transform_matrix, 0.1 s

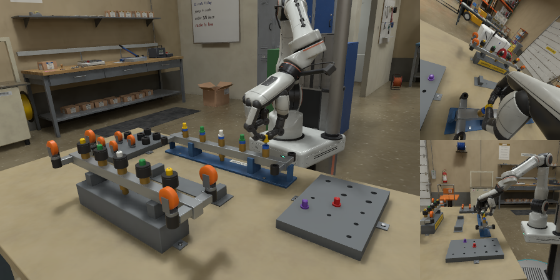R 490 271 113, 6 -1 -100, 96 -25 7, 0, tips 25 51 154, 27 79 156, 9 64 89, -14 61 80, -31 59 72. Base. Camera 1085 815 402, -56 -76 -33, -79 61 -5
matrix: 0.255 0.965 0.064 0.490 0.967 -0.254 -0.014 0.271 0.003 0.066 -0.998 0.113; gripper: 0.000; thumb: 0.025 0.051 0.154; index: 0.027 0.079 0.156; middle: 0.009 0.064 0.089; ring: -0.014 0.061 0.080; little: -0.031 0.059 0.072
base: 0.000 0.000 0.000

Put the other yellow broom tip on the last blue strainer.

matrix: 0.254 0.965 0.064 0.490 0.967 -0.254 -0.014 0.271 0.003 0.066 -0.998 0.107; thumb: 0.026 0.058 0.151; index: 0.028 0.072 0.152; ring: -0.015 0.061 0.080; little: -0.030 0.059 0.073
